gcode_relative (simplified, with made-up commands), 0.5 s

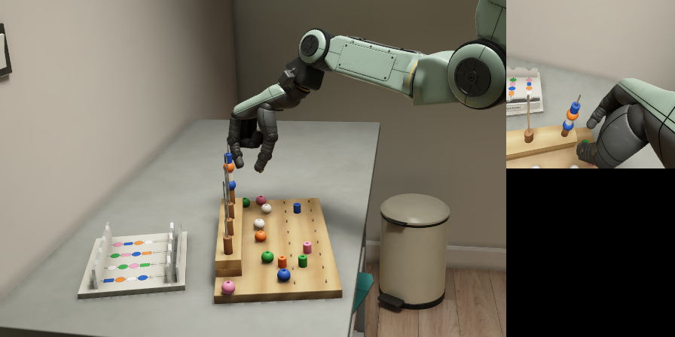R 467 -395 127, 18 18 -97, 74 -67 1, 14, tips 20 33 148, 20 80 150, 8 53 87, -13 48 79. Camera 587 813 567, -10 -93 -35, -99 12 -5

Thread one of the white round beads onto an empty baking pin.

G91 G1 X-25.6 Y9.7 Z-60.2 A-2.2 B3.1 C-2.6 S14.4
M100 (middle) -0.1 -1.1 1.8
